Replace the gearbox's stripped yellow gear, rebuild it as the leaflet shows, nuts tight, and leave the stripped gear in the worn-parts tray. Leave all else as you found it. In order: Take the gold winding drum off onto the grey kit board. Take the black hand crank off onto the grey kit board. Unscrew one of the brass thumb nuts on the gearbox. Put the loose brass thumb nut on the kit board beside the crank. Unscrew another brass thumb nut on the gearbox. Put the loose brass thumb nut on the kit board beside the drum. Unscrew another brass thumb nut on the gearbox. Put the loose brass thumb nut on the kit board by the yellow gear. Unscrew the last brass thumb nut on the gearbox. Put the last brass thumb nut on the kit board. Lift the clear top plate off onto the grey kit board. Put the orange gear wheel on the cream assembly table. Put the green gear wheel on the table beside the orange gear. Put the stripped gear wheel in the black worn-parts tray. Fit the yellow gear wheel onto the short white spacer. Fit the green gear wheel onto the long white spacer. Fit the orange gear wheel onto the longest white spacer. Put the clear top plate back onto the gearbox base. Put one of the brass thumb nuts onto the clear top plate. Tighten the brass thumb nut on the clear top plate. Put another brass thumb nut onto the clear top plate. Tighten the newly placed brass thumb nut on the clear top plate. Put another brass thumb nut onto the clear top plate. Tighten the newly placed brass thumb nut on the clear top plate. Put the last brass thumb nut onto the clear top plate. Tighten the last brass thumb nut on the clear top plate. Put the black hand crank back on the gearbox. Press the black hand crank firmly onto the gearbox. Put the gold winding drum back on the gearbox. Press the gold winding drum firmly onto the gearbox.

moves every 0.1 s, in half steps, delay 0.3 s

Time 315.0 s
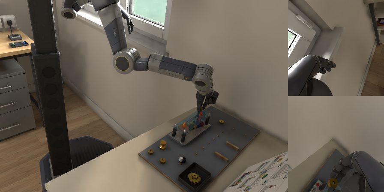C532 R576647470500600500563500578015t514532624i523562624m506561624r491540562l479539556e490598471 L474605599483598499402483493096t515512623i521394624m504394625r487393622l472396602e394588624

R501494504500604500500r500501497l500500498e450520556
R503494503499598498500l500500498e467512557
R503494501499594498500e484504549
R503494501499594498500t504513496i499496499r499501498l500501499e500498547
R502494499499594498500e518494549
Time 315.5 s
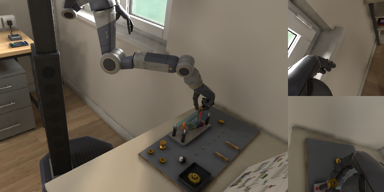C532 R576646470499600500600501497015t513531624i524561625m506561624r490541558l479540553e475604485 L474605599483598499402483492096t515512623i521394624m504394625r487393622l472396602e395588625

R501496502497574497500t502507498i499498499m500498499r500501500
R499498503497536497500t499500500i500499500m500500501r501499501l500499501
R501498502499488498500t500498500i500501500m500501500
R502496499500442500500t500497500i500503500m500502500e485504471
R501494497500418500500m500502499e486504456
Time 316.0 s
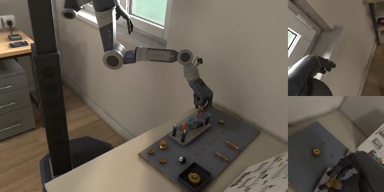C532 R576647470501600500575499434016t513531624i524562625m507562625r490542557l478541552e477603494 L474605599483598499402483493096t515512623i521394624m504394625r487393622l472396602e395588625

R499496496500410500500i500501500e497502456
R499498498502408499500e511498455
R500498500502406499500e526492448
R499498498500400500500
R497500497500396500500
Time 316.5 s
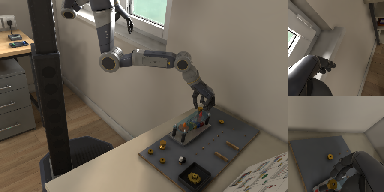C532 R576646470500600500600500501021t513528624i524564625m507564624r491541558l478540553e476604484 L474605599483598498402483492096t515512623i521394624m504394625r487393622l472396602e394588624

R496502499502392499500
R497502499502420499500
R497498499502466499500
R496498499503492501500t501500500i500501500r500500502l501500501
Rm500501500l501500502
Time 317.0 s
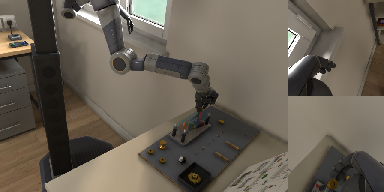C532 R576647470501600500561500579021t513528624i524564625m507564624r491541558l478540553e491597471 L474605599483598499402483493096t515512623i521394624m504394625r487393622l472396602e394588624

Ri500502500
Rt501499500m500501501r499500502
Rm500501501l500500502
Rr499500502
R500498500r500500502
Rr500500502l500500502
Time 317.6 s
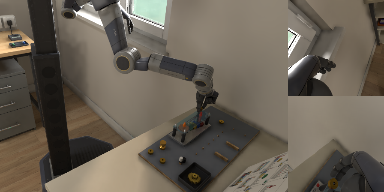C532 R576647470500600501558499581023t514527624i524565625m507566625r490541560l479540555e492597471 L474605599483598499402483493096t515512623i521394624m504394625r487393622l472396602e394588624

Rr500500502
R497498499r500500502l500500502
Rr500500502l500500502
Rt501504500i500497500m500495500r500500502
hold
R497500499m500495500
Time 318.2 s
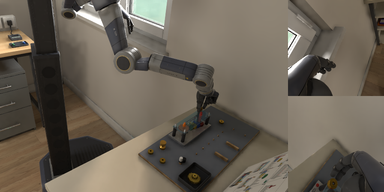C532 R576646470500600501558499581024t514527624i524566625m507566625r490541564l478539558e492597471 L474605599483598499402483493096t515512623i521394624m504394625r487393622l472396602e394588624

R498500501500502500500t500499500i500497500
Rt500504499i500499500m500498499
Rt501510497i499497499m499496498r500500497l501500498
R497498499499510498500t501515496i499496498m499495497
R497498499499540498500r500500497l501501497
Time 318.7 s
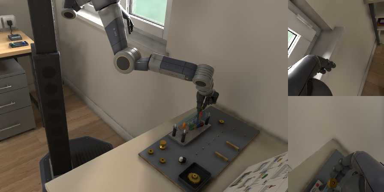C532 R576647470500600501559499581017t515529624i524562625m507561625r490541565l478540559e492597471 L474605599483598499402483493096t515512623i521394624m504394625r487393622l472396602e394588624

R498496501500568500500i499494499m500494498r500500497
R499496503500580500500t502513496i499493498l501500498
R499496503500582500500t503514496m500494498r500500497l500500498
R499498503500582500500t503515496i499492498m500493498l500500498
R498498501499574498500i499493498m500493497r500501497l500500498
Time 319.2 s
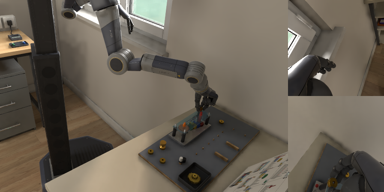C532 R576647469500600500588500548014t514532624i524562625m506560625r490541561l479540556e482602477 L474605599483598499402483493096t515512623i521394624m504394625r487393622l472396602e394588624

R498498501499544498500
Rr500501498l500501498
hold
hold
R501498502500516500500t504516495r499501499l500501499
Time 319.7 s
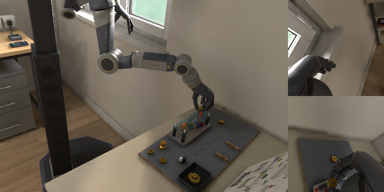C532 R576647469501600500600499499013t514532624i524561625m506559625r490541558l479540553e474604483 L474605599483598499402483493096t515512623i521394624m504394625r487393622l472396602e394588625

R501498502500532500500
R499498503500536500500
R501498502499534498500
R501498502499520498500
hold
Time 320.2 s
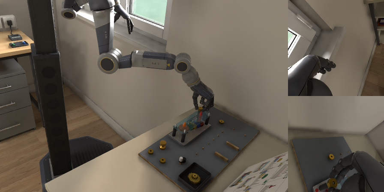C532 R576647469500600500598500481013t514532624i524561625m506559625r490542556l478542551e473604484 L474605599483598499402483493096t515512623i521394624m504394625r487393622l472396602e394588625

R501498502500502500500
hold
hold
R501498502500514500500
R501498502500530500500
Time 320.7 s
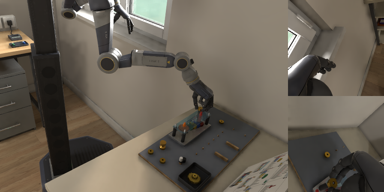C532 R576647469501600500596499471013t514532624i524561625m506559625r490542556l478542551e473604484 L474605599483598499402483493096t515512623i521394624m504394625r487393622l472396602e394588624

R501498502500536500500
R501498502500534500500
R500498500499522498500
hold
Rt505516495i498493498m500495498r500501499
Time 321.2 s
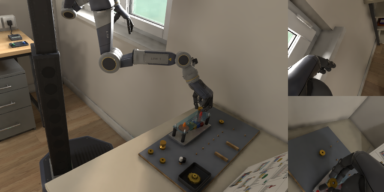C532 R576647470500600500586500449013t514532624i524561625m506559625r490542556l478542551e475604485 L474605599483598499402483493096t515512623i521394624m504394625r487393622l472396602e394588624

hold
Rt504512496i499495498m500496498
R501498502t501504499i500498499m500498499r500499500
R501498502501492502500t499499500i501500500m500501500
R503498501501458502500t499498500i500502500m500502500e494502479
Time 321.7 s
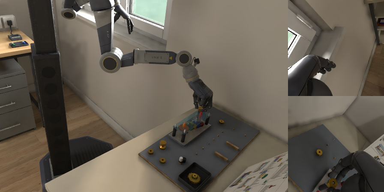C532 R576647469501600499584499446014t515531624i524561625m506559625r490543556l478542551e475604485 L474605599483598499402483493096t515512623i521394624m504394625r487393622l472396602e394588624

R502496499502424499500t500497500i500503500m500503500e490500461
R499496496502412499500
R499496498500412500500
R500498500500410500500
R497500499502406499500m500502500r500499502l500499501
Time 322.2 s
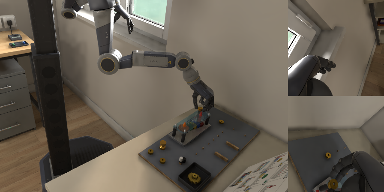C532 R576646470500600500600500491021t514527624i524564625m506563625r490542556l478542551e474604480 L474605599483598498402483493096t515512623i521394624m504394625r487393622l472396602e394588624

R497500497502402499500
R497498497502400499500t501501500i499501500m500500501r500499504l501498504
R497498499502428499500t501505500i499497500m500496500r500499509l501498508
R497500499502470499500e523484477
R496500501t500504501i500497501m500497500
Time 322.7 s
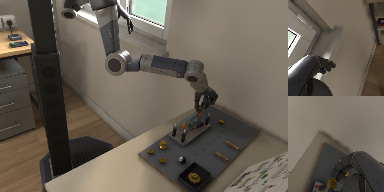C532 R576646470500600500569500573022t514527624i524565625m506565625r490541558l478541553e487598468 L474605599483598498402483492096t515512623i521394624m504394625r487393622l472396602e394588624

Rt500501500i500501500
Rt501507498i500497499m500497499r500500499l500500499
R498500501500502500500t502513496i499495498m500494497r500500497l501500497
R498500501500524500500t501509497i500497499m500496498
R496498501500556500500t501510497i499496499m500496498r500500497l501501497
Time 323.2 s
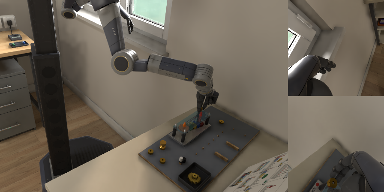C532 R576646470500600500559500581017t515530625i524563625m506561626r490540566l478539560e490596465 L474605599483598499402483493096t515512623i521394624m504394625r487393622l472396602e394588625

R496496501500576500500t502511497m500496498r500500497l501500497
R499494503500582500500t503513496i499495498m500494497
R501496502500584500500t504514495i499494498r500500497l500500498
R499498503499584498500t504515495m499493497l500500498
R499498503499560496500r500501497l500500498
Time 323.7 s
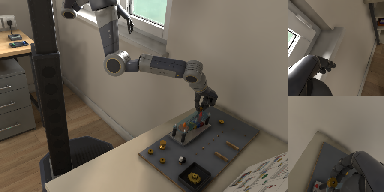C532 R576647469500600500591500542014t513532624i523562625m507561625r490540561l479539555e479602474 L474605599483598499402483493096t515512623i521394624m504394625r487393622l472396602e394588625

R501496502499526498500t505515495l500501498
hold
Rr500501498l500501499
hold
R500498500499510498500
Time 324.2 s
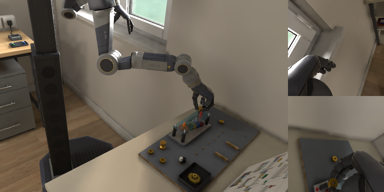C532 R576647470500600500600500500014t513532624i523561624m506560625r490541558l479541552e474604479 L474605599483598499402483493096t515512623i521394624m504394625r487393622l472396602e395588625

R500498500499526498500r499501499l500501499
R500496500500534500500
R502496499500536500500
R502496499499528498500
R500496500499514498500
hold
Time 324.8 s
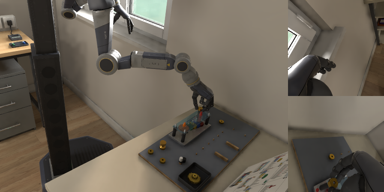C532 R576647470500600500598500481014t514532624i523561624m506561625r490542556l478542551e473604481 L474605599483598499402483492096t515512623i521394624m504394625r487393622l472396602e394588625

hold
R499498498500516500500
R499498498500532500500
R499498498500536500500
R499496498500534500500
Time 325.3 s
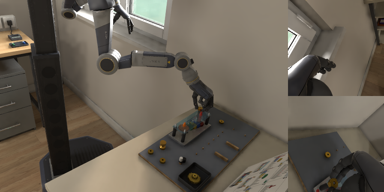C532 R576647470500600500595500470014t514532624i523561624m506561625r490542556l478542551e473604481 L474605599483598499402483493096t515512623i521394624m504394625r487393622l472396602e394588625

R499496498499522498500
hold
Rt506515495i499496499m500492496r500501500
hold
Rt504512497i499497499m500494497
